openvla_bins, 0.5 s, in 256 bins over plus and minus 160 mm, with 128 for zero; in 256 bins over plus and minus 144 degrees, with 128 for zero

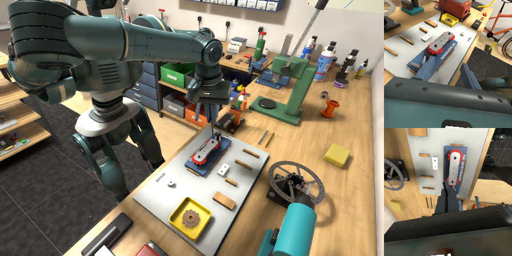R 60 -29 597, 13 73 67, -94 -13 32, 3. L 54 -36 766, -20 91 -37, -98 -16 13, 60. Base. Camera 557, 3 -77 -64

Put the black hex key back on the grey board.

123 136 111 132 121 107 1 128 128 128 128 128 128 140 128 128 128
